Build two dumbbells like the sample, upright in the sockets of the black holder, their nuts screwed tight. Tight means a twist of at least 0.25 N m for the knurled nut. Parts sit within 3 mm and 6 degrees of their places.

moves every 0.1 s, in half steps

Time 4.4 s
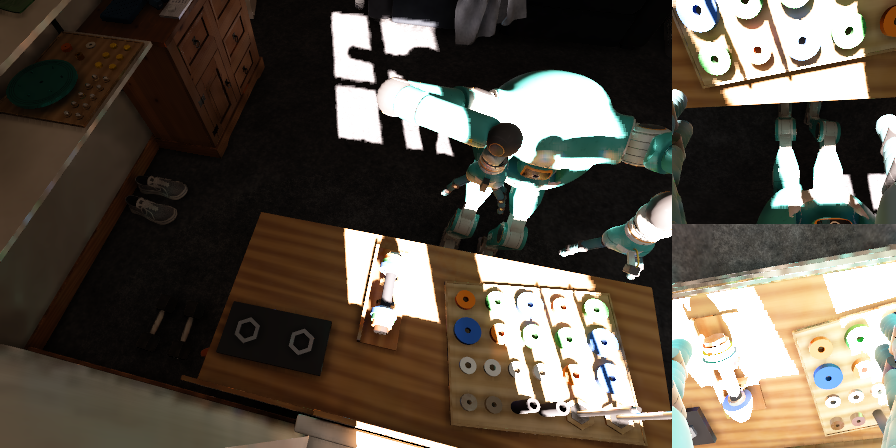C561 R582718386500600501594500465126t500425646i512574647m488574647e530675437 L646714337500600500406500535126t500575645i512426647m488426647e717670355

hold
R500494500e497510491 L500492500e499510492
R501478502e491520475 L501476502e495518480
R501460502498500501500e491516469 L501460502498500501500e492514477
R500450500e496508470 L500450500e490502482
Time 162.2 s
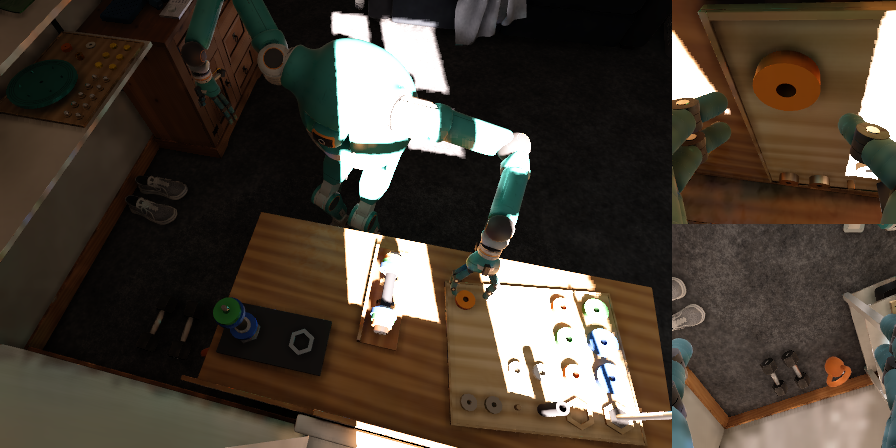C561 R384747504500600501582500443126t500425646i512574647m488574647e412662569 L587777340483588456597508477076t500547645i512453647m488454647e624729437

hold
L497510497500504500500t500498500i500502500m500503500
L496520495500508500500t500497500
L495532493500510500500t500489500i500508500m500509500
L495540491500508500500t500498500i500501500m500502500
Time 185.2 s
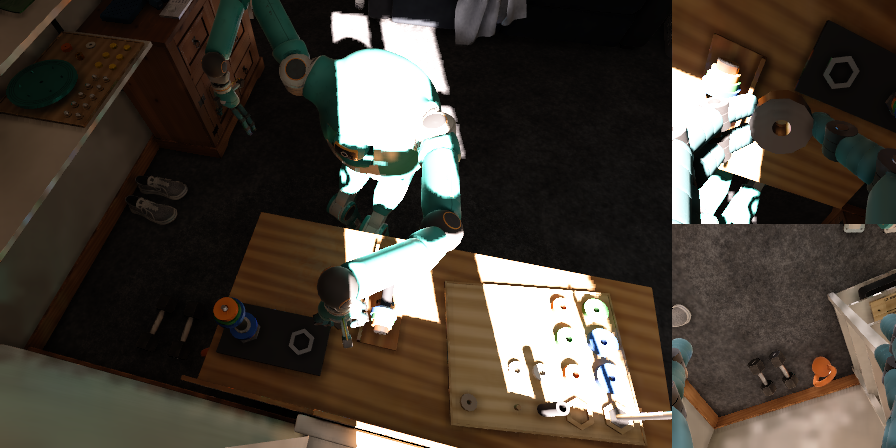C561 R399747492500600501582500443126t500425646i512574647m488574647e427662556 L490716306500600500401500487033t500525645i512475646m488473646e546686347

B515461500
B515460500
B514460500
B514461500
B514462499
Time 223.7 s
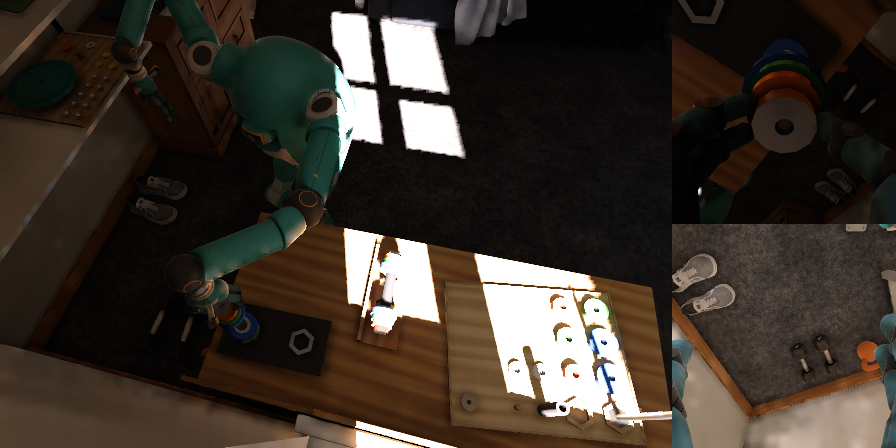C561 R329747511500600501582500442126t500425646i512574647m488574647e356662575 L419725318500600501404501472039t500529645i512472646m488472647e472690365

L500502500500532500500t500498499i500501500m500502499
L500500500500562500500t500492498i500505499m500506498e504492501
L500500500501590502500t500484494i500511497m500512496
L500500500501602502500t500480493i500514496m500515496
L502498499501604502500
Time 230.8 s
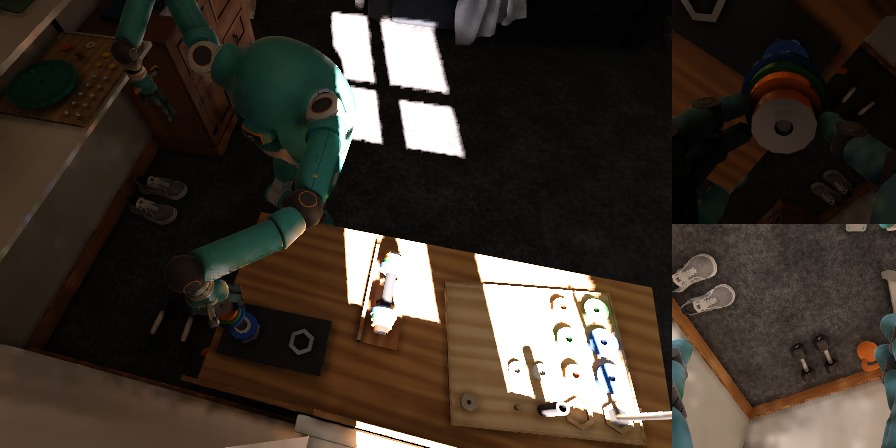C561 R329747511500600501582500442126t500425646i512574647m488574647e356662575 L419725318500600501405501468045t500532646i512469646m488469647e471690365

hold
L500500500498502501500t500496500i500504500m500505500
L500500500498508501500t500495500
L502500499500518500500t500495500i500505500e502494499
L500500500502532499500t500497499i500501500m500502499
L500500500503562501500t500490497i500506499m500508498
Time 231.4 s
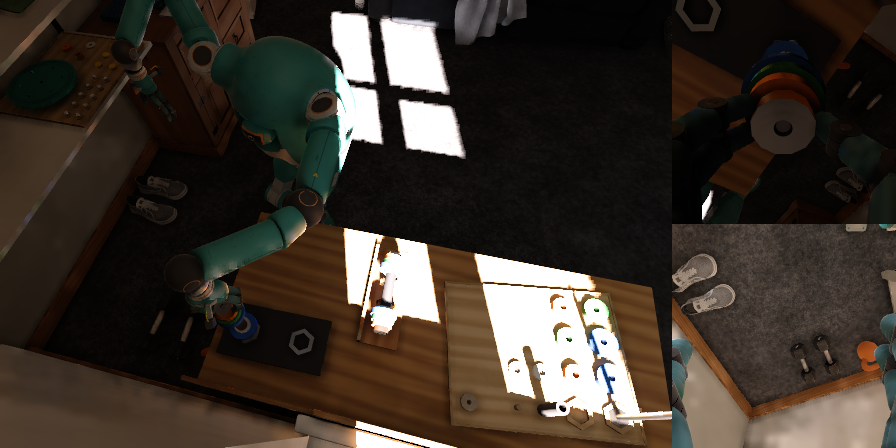C561 R329747511500600501582500442126t500425646i512574647m488574647e356662575 L419725318501600501402501481037t500528646i512474646m488474647e472689365

L500500500501590502500t500482494i500512497m500513496
L502500499501602502500t500481493i500513496m500515495
L503500501501604502500t500482494m500515496e504496499
L502500499501604502500t500484495i500510498m500513497
L502498499501604502500t500485496i500509498m500512497
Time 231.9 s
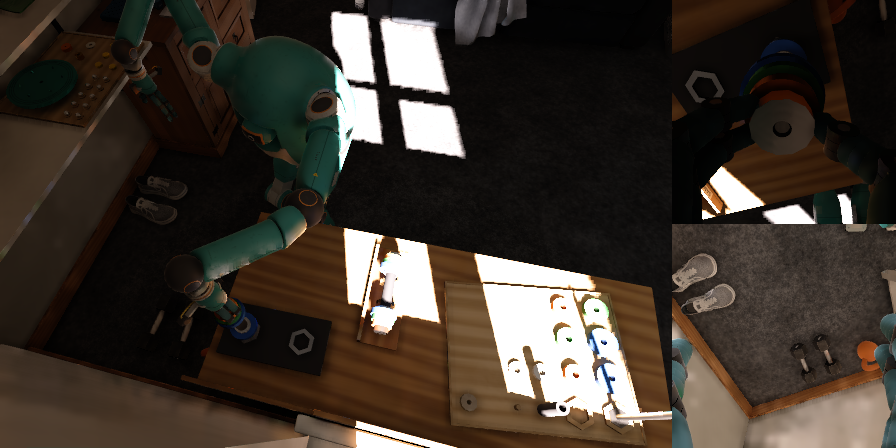C561 R329747511500600501582500442126t500425646i512574647m488574647e356662575 L419725318500600501426499567033t500526645i512476646m488475646e472689365

L500498500501604502500t500486496i500508498
L500500500501604502500t500487496i500507498m500510497
L502500499503606501500t500488497i500506499m500509498e501492502
L502500499503606501500t500489497i500505499m500508498
L500500500501604502500
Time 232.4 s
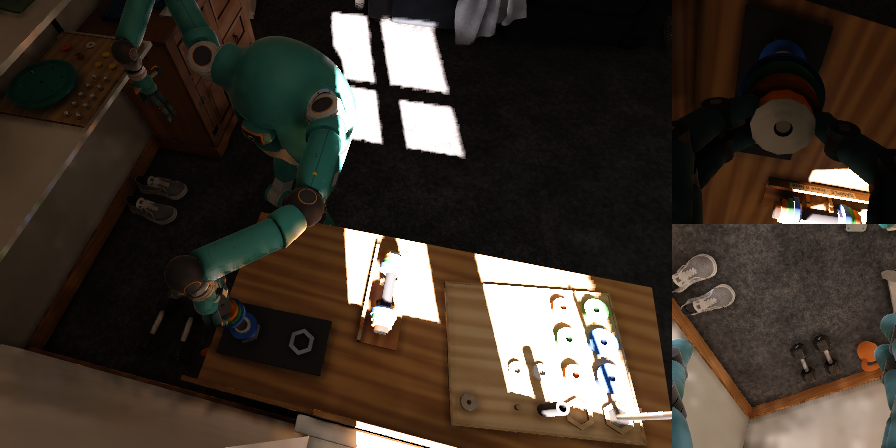C561 R329747511501600501582500442126t500425646i512574647m488574647e356662575 L419725318500600501515498599034t500527645i512476646m488475646e472688365

L500500500501604502500t500490497i500504499m500507499
L499500498503604501500
L499500498503606501500
L500500500501606502500t500491498m500506499
L500500500501604502500i500504499e502492499
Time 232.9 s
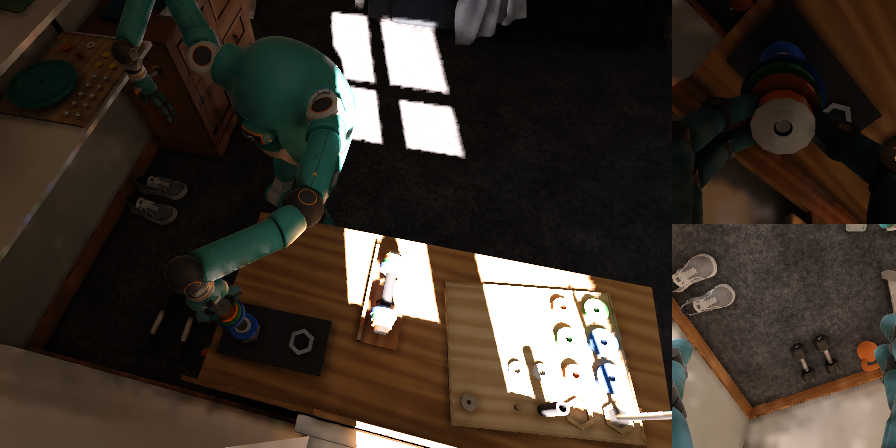C561 R329747511500600501582500442126t500425646i512574647m488574647e356662575 L419725318500600501591499542034t500527645i512476646m488475646e472689365

L500500500502604499500
L498500501502604499500i500503499
L498500501503606501500t500492498m500505499
L500500500503606501500
L500500500501604502500i500502499
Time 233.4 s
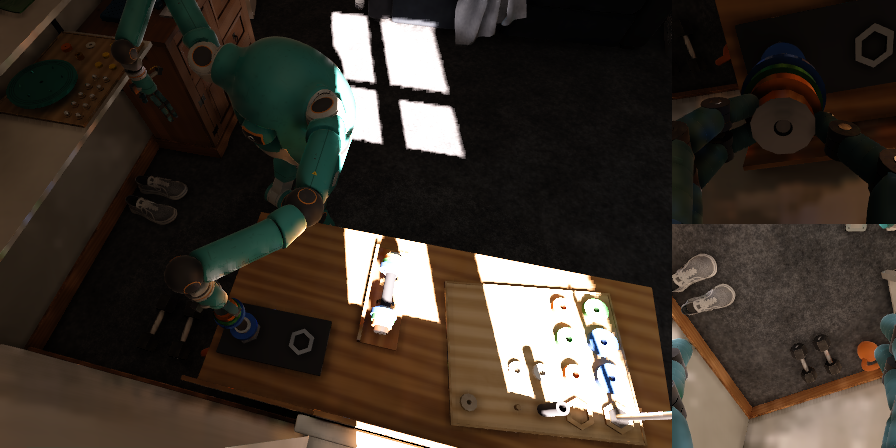C561 R329747511500600501582500442126t500425646i512574647m488574647e356662575 L420725318501600502585500447035t500527646i512475646m488475646e472688365

L498500501501604502500t500493498e503494501
L498500501500604500500
L498500501500606500500t500491497i500504499
L498502501503606501500m500506499
L498500501503606501500t500490497
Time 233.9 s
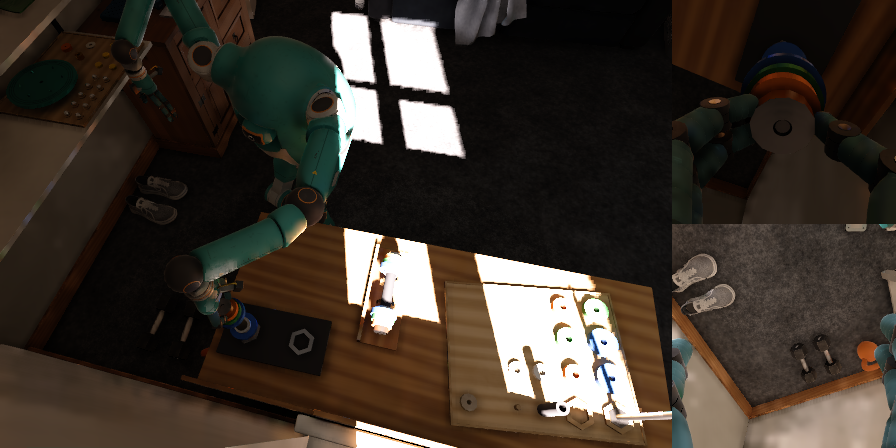C561 R329747511500600501582500442126t500425646i512574647m488574647e356662575 L419725318501600501502501400034t500527645i512475646m488475646e472688365

L501500502500604500500t500489497i500505499m500507499
L501500502500598500500i500506499m500508498
L500500500500562500500e503494501
hold
Lt500491498i500504499m500506499
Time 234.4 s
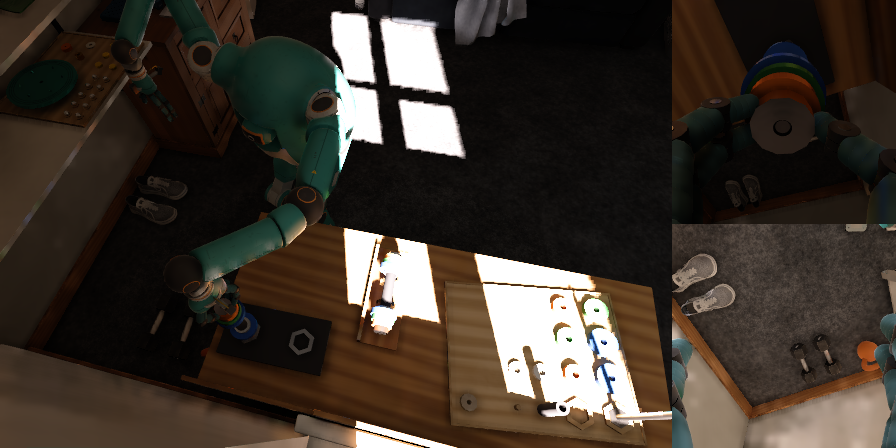C561 R329747511500600501582500442126t500425646i512574647m488574647e356662575 L419725318501600501440501420034t500527645i512476646m488475646e472687365

hold
Lt500493498i500503499m500504499
L501500502500498500500t500498500i500501500m500502500
L501500502500494500500t500501500i500499500m500499500
L500500500500482500500t500502500i500498500m500498500
L500502500500468500500t500503500i500496500m500496500
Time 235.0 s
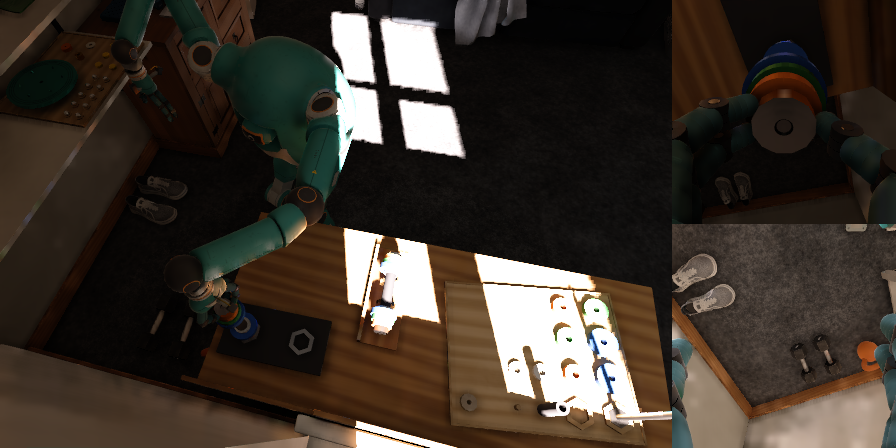C561 R329747511500600501582500442126t500425646i512574647m488574647e356662575 L419725318501600501448501414038t500529646i512474646m488473647e472687365

L500502500498438501500i500496500m500496500
L500500500497410499500t500502500
L500500500497398499500
L498500501497396499500i500498500m500499500e500498500
L500500500500396500500m500499500
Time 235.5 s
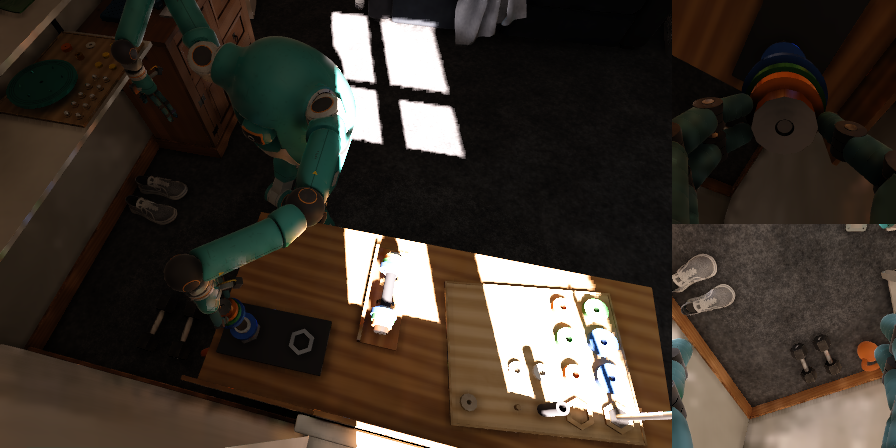C561 R329747511501600501582500442126t500425646i512574647m488574647e356662575 L419725318501600500531500405044t500532646i512470646m488470647e473688365

L500498500498396501500
L500500500497396499500
L500500500499396498500
L500500500500394500500e498496501
L500500500497394499500
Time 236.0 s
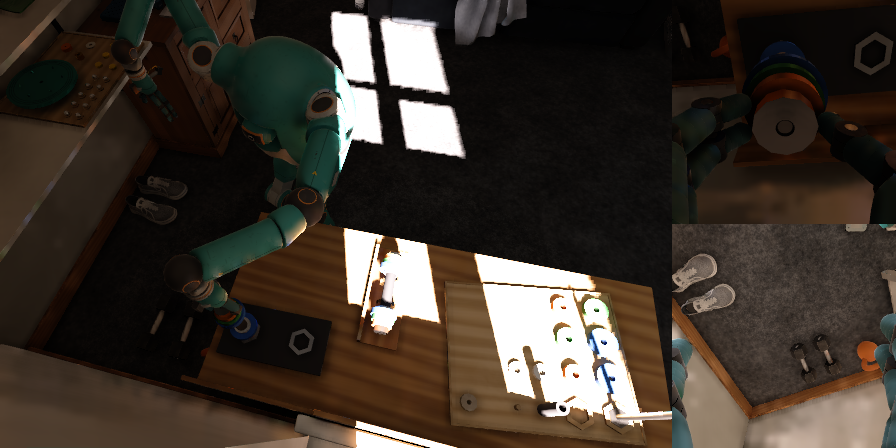C561 R329747511500600500582500442126t500425646i512574647m488574647e356662575 L419725318501600500597499474045t500532646i512470646m488470647e472688365

L502500499497396499500
L500502500498396501500
L500500500498396501500
L500500500499394498500e496496501
L500500500499394498500
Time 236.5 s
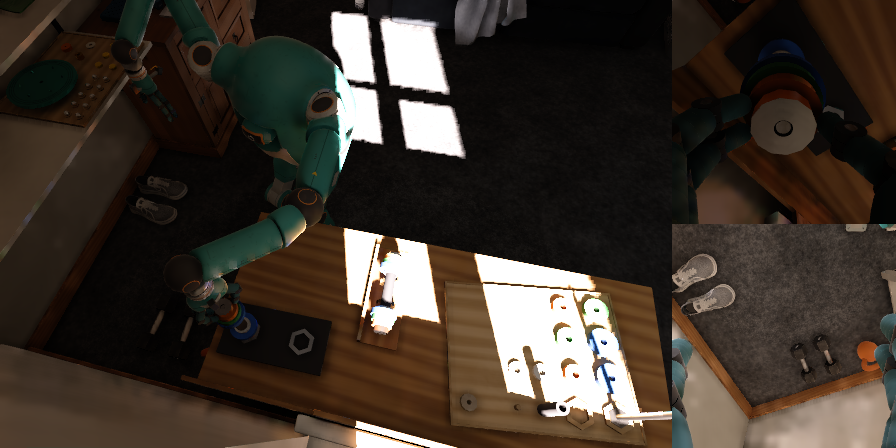C561 R329747511500600501582500442126t500425646i512574647m488574647e356662575 L419726318502600501574498567045t500532646i512470646m488470647e472688365

L500498500497396499500
L500500500497398499500
L500500500497396499500
L500500500498396501500e502500499
L500500500498394501500
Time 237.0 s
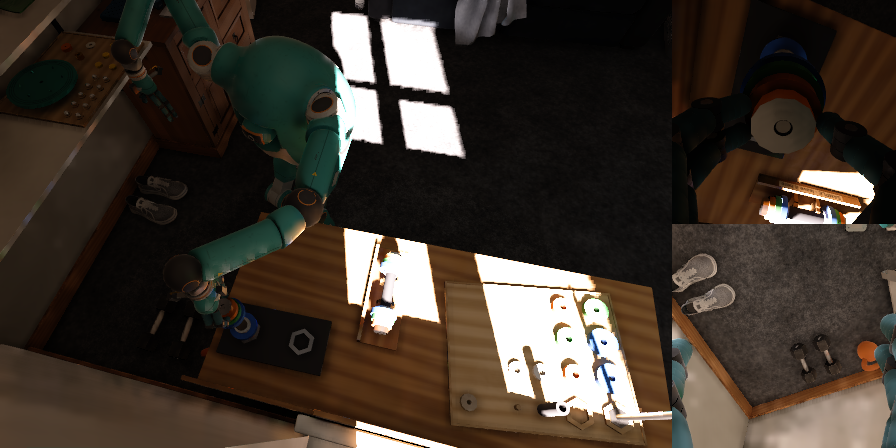C561 R329747511500600501582500442126t500425646i512574647m488574647e356662575 L419725318501600501486500599045t500532646i512470646m488470647e472689365

L500500500497394499500
L500502500499396498500
L500500500499396498500e501496502
L500500500497396499500
L500498500497396499500
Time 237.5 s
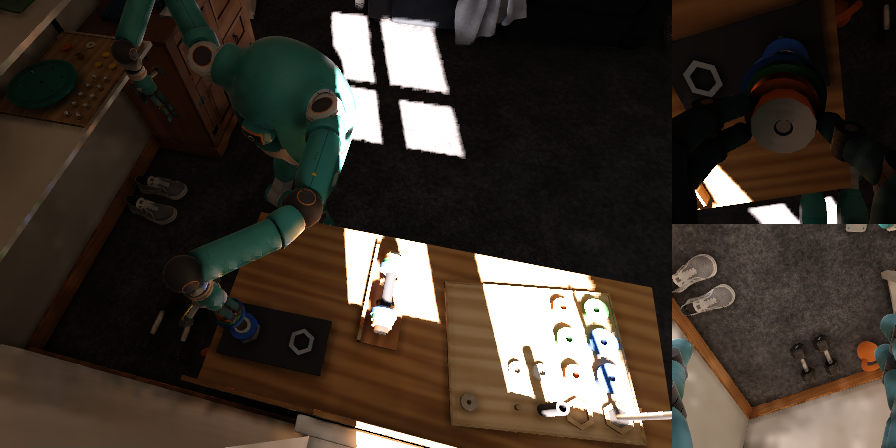C561 R329747511500600501582500442126t500425646i512574647m488574647e356662575 L419725318502600501410501543045t500532646i512470646m488470647e471689365

L500500500498396501500
L500502500498396501500
L502500499497402499500
L500500500499440498500
L498500501500480500500
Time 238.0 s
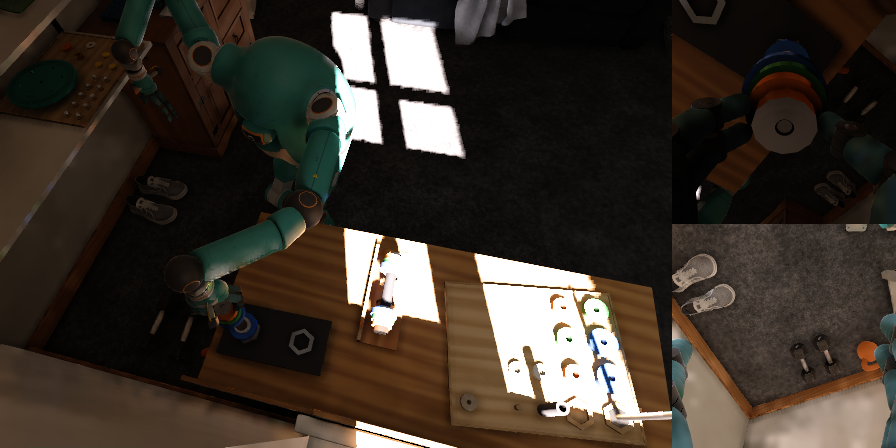C561 R329747511500600501582500442126t500425646i512574647m488574647e356662575 L419726318501600501405501469045t500532646i512470646m488470647e471690365

hold
L500500500500500500500
Lt500495500i500503501m500504500
L502500499500502500500i500504501m500505500
L502500499500508500500t500495500i500505500m500505500
L502500499500518500500t500496499i500502499m500502500
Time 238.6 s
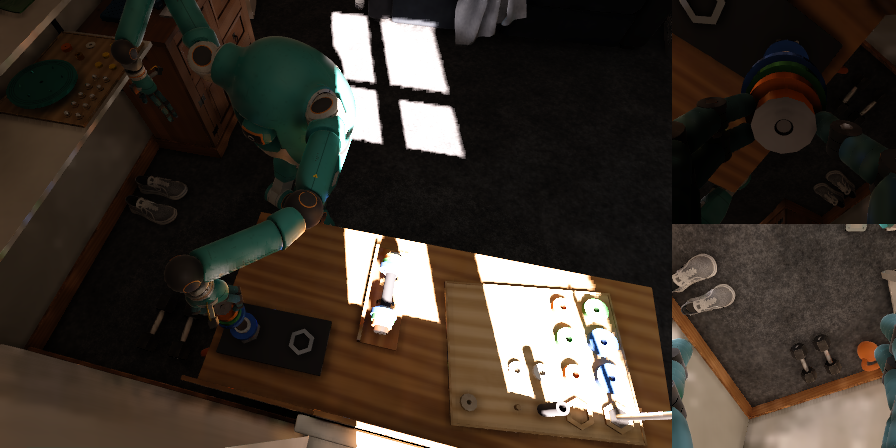C561 R329747511500600501582500442126t500425646i512574647m488574647e356662575 L419725318501600501405501469038t500529646i512472647m488473647e472690365

L502500499500532500500t500490497i500506498m500506498
L500500500500560500500t500484495i500510497m500510497e504490501
L500500500503586501500t500484495m500511497
L502500499503598501500t500483495i500510498m500512497
L503500501501602502500t500485495i500509498m500511497
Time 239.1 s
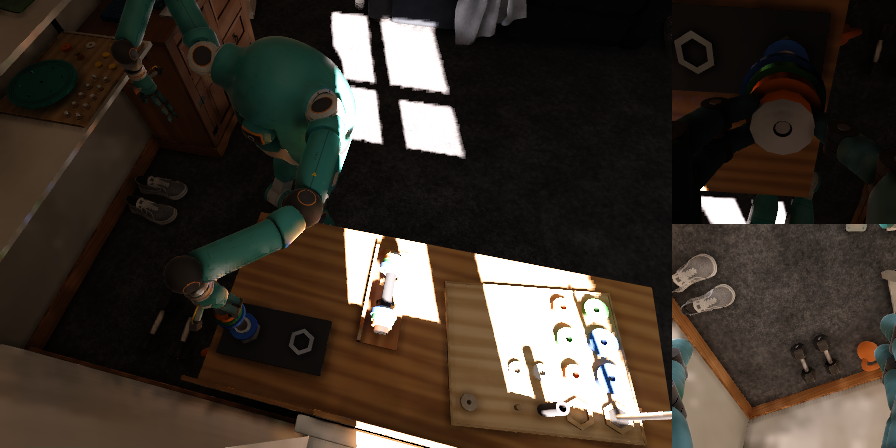C561 R329747511500600501582500442126t500425646i512574647m488574647e356662575 L419725318501600501405501532033t500526645i512476646m488475646e471689365

L503500501501602502500t500486496i500508498m500510498
L502500499503600501500t500487496i500507498m500509498
L500500500503600501500t500488497i500506499
L500500500503602501500t500489497m500507499
L502500499503602501500t500492498i500503500m500504500e503494501
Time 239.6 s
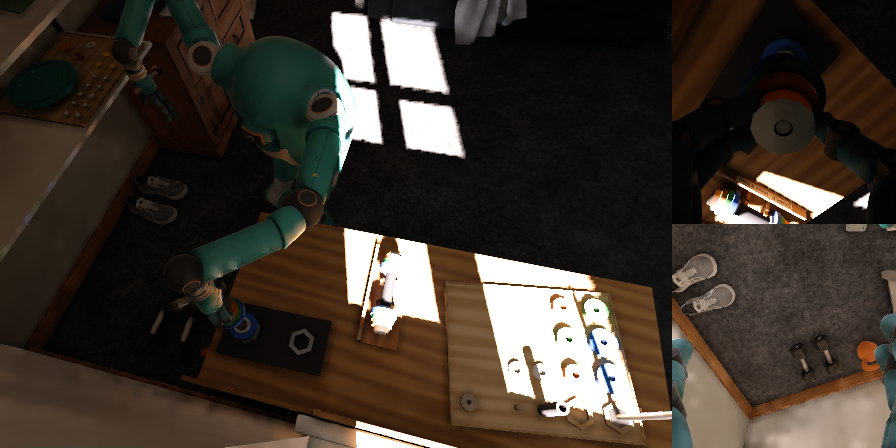C561 R329747511500600501582500442126t500425646i512574647m488574647e356662575 L419725318501600500471500596034t500527646i512476646m488475646e472689365

L502500499503602501500t500493498i500502500m500503500
L502502499503602501500
L502502499503600501500m500504499
L502502499503600501500t500492498i500503499
L502502499503594501500
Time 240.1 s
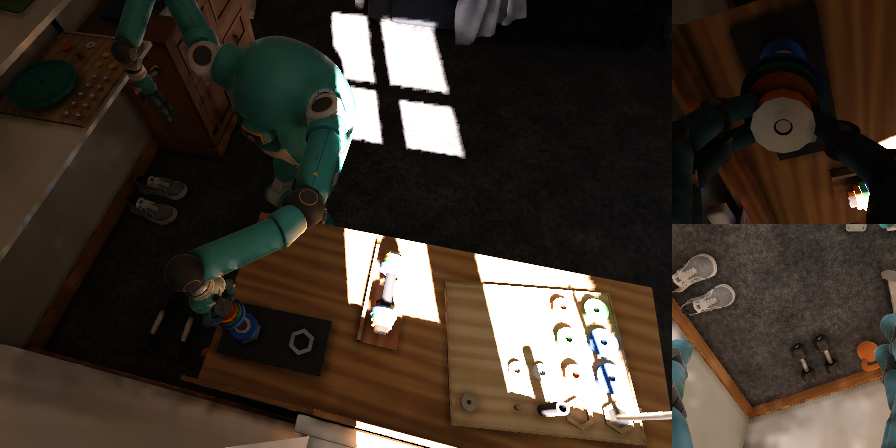C561 R329747511500600501582500442126t500425646i512574647m488574647e356662575 L419725318500600500561500579035t500527646i512475646m488475646e473689365

L502502499502560499500i500504499
Lt500491497m500505499
Li500505499
Lm500506499
L499502498500504500500t500487496i500508498m500508498
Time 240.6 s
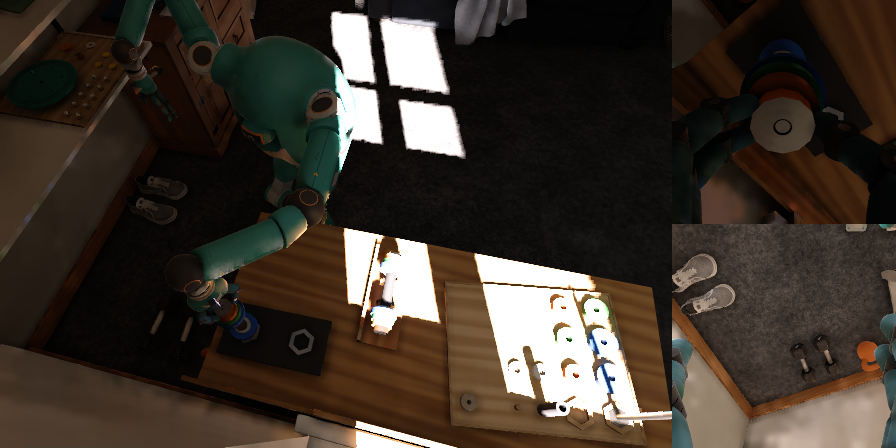C561 R329747511500600501582500442126t500425646i512574647m488574647e356662575 L420725318501600500580499560034t500527646i512475646m488475646e473689365

L499502498502522499500t500479492i500514496m500515496e496492501
L500502500502540499500t500473489i500519494m500520494
L500502500502550499500
L500502500502552499500
L500502500501550497500i500517495m500519495
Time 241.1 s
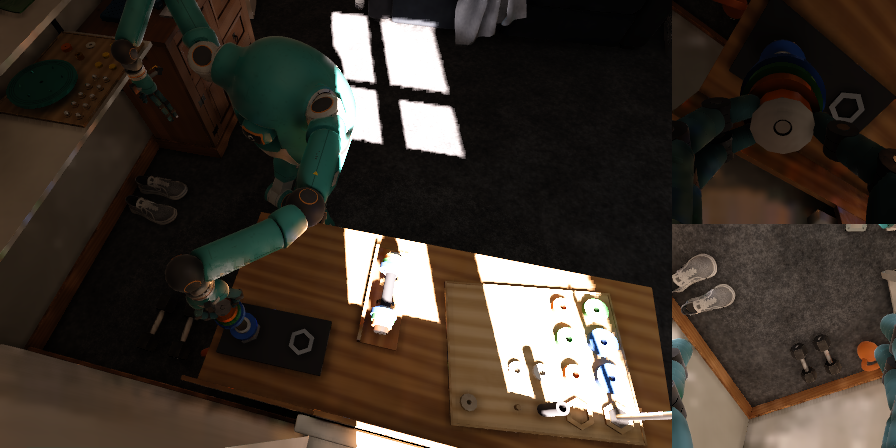C561 R329747511500600501582500442126t500425646i512574647m488574647e356662575 L419725318500600500596500529032t500526645i512476646m488475646e473688365

L500502500499550498500t500475490m500518495
L500502500502552499500
L499502498502552499500
L499502498502550499500
L500502500501552497500t500476491i500516496m500517496
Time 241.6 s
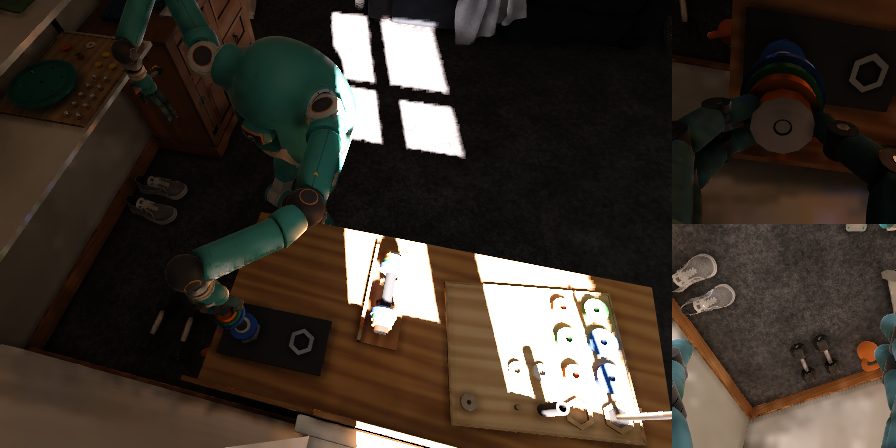C561 R329747511500600501582500442126t500425646i512574647m488574647e356662575 L420725318500600500599500487032t500526645i512476646m488475646e473689365

L500502500501552497500
L500502500499550498500i500516495
L500502500500550500500t500477491m500516496e502494499
L500502500501550497500t500478492i500515496
L500502500501538497500
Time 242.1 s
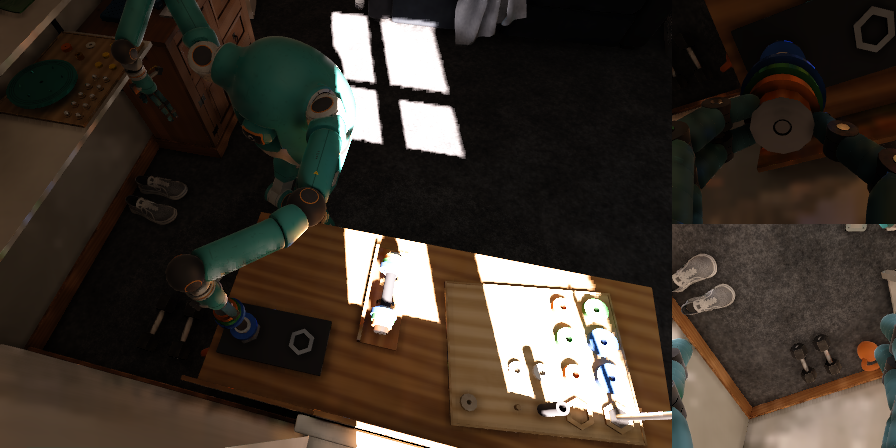C561 R329747511500600501582500442126t500425646i512574647m488574647e356662575 L420725318500600500580500440033t500526645i512476646m488475646e473688365

L500502500499526498500
L500500500500490500500
hold
hold
hold
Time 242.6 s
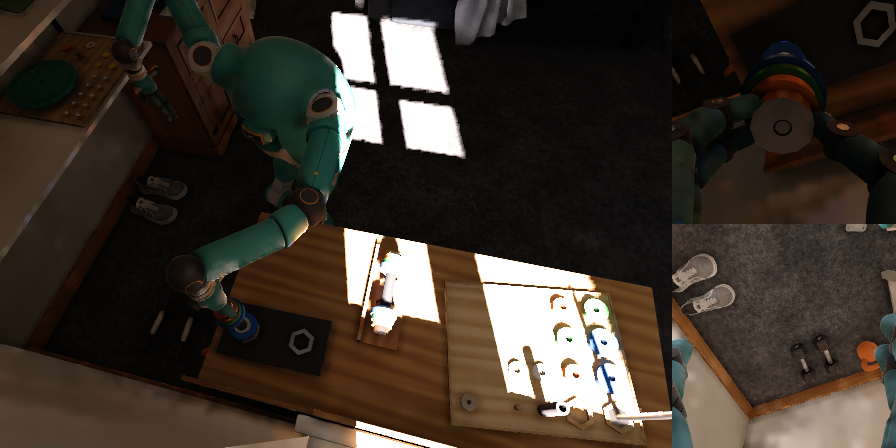C561 R329747511500600501582500442126t500425646i512574647m488574647e356662575 L420725318500600501579501438033t500526645i512477646m488475646e473688365

hold
Lt500489497i500507498m500508498
Lt500499500i500501500m500501500
L500500500499498498500t500501500i500499500m500498500
Lt500502500i500497500m500497500
Lt500503500i500496500m500496500
Lt500503500i500496500
Li500497500m500497500
Li500497500m500499500
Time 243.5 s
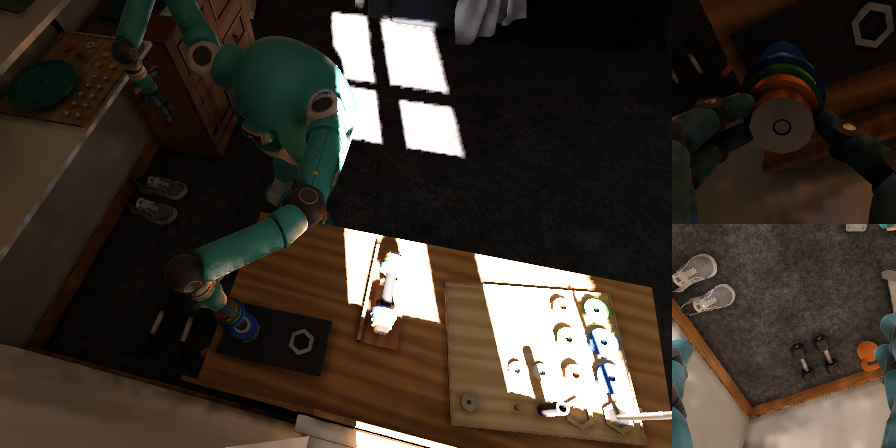C561 R329747511500600501582500442126t500425646i512574647m488574647e356662575 L420725318501600501579500439043t500531646i512472646m488470646e473688365

hold
Li500498500
Lt500501499m500499500
Lt500501500
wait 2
Lt500495500i500504501m500504501
L498500501
Lt500495500i500505500m500505500
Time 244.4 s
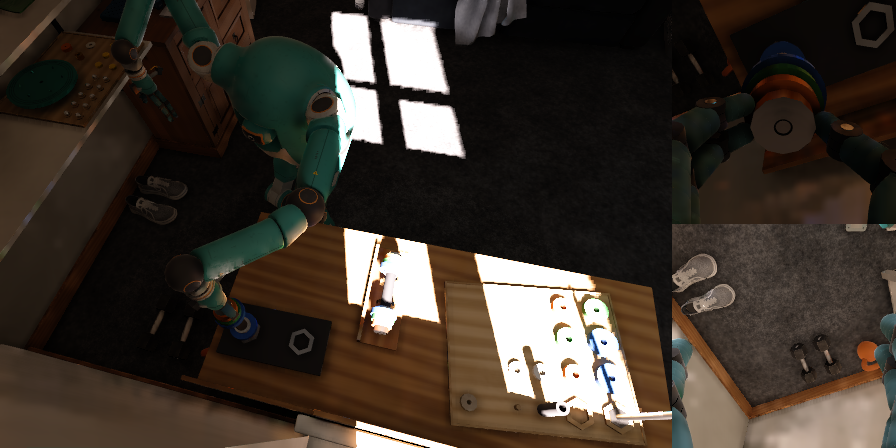C561 R329747511500600501582500442126t500425646i512574647m488574647e356662575 L420725318501600500579500439039t500528646i512472647m488472647e473688365

Lt500498500i500505500m500505500
Lt500492498i500505499m500505499
Lt500482494i500513496m500513496
Lt500472489i500521493m500521493
Lt500470487i500523491m500523491
Lt500470487i500525491m500525491
Li500524491
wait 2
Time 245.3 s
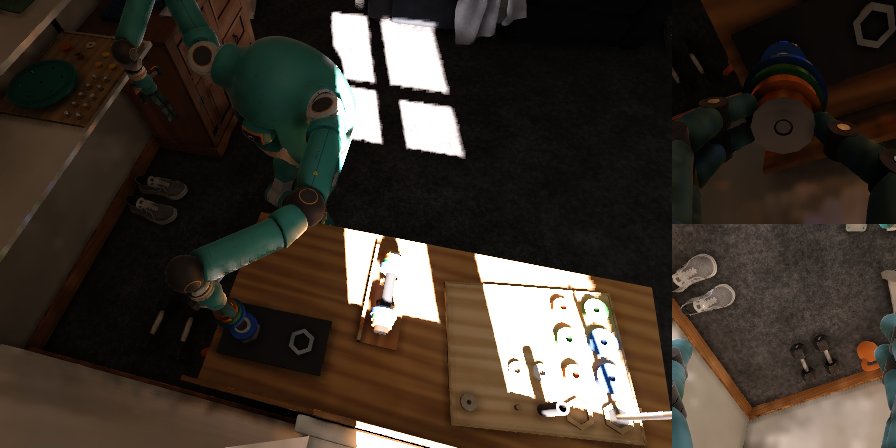C561 R329747511500600501582500442126t500425646i512574647m488574647e356662575 L419725318500600501579500439035t500526645i512474647m488473647e473688365

L500500500500506500500
L500500500500518500500
L500500500499526498500
L498500501499530498500
L500500500500498500500
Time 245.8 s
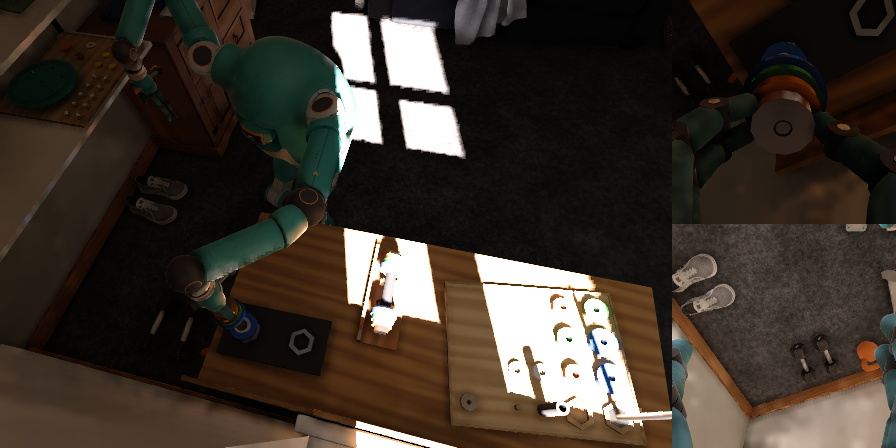C561 R329747511500600501582500442126t500425646i512574647m488574647e356662575 L420725318500600501569501428035t500526645i512474647m488472647e473688365

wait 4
Lt500470487
Lt500475490i500519493m500521493
Lt500491497i500506498m500508497
Lt500506500i500494500m500496499
Lt500510501i500491500m500493500
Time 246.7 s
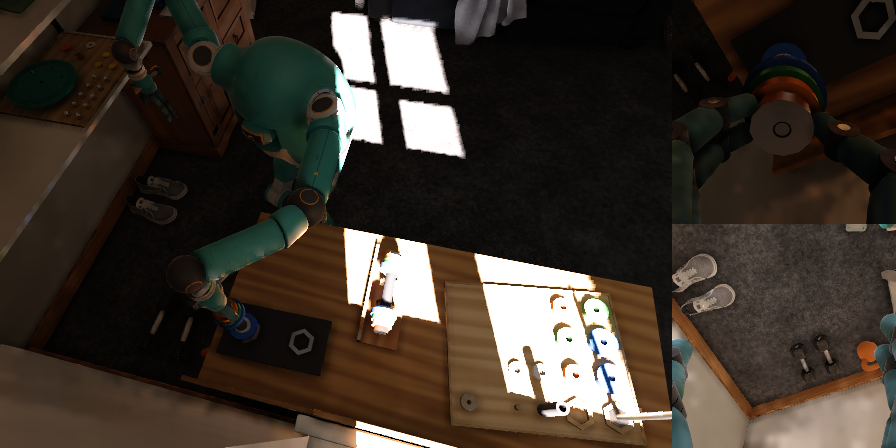C561 R329747511500600501582500442126t500425646i512574647m488574647e356662575 L420726318500600501573501432037t500527645i512474647m488472647e473688365

Lt500511501i500490500m500492500
Lt500507500i500494500m500495500
Lt500502500i500498500
hold
hold
hold
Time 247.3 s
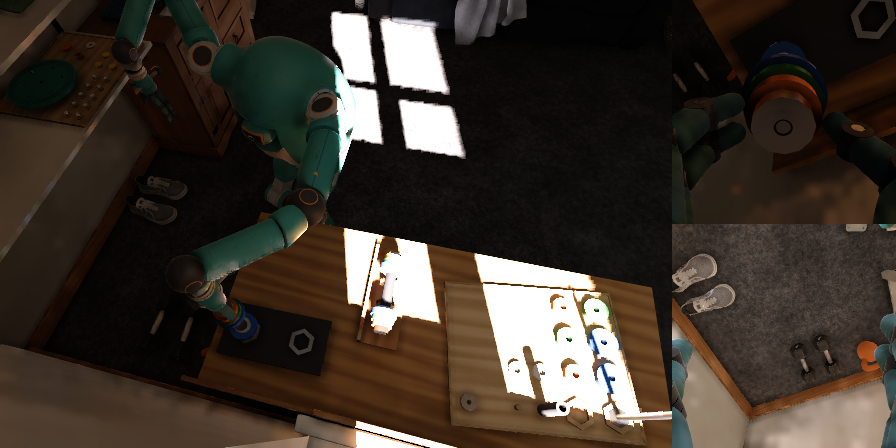C561 R329747511500600501582500442126t500425646i512574647m488574647e356662575 L420725318500600501573501432054t500536646i512465647m488465647e473688365

L500486500
L502468499
L515462488
L534470471499496503500
L556486453498484507500
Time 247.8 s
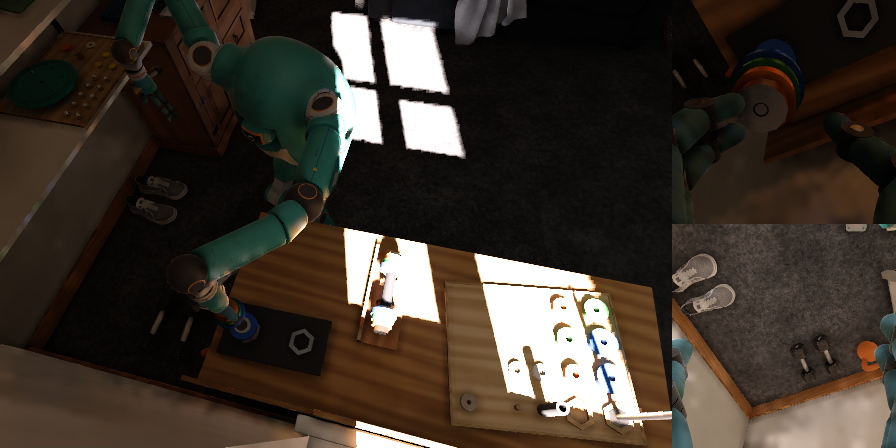C561 R329747511500600501582500442126t500425646i512574647m488574647e356662575 L425718314498600500575502434054t500536646i512465647m488465647e472685366

L574504440498472513500
L585516434496460520500
L587520434494446525500
L584522437495438529500e589518499
L585524441497436533500
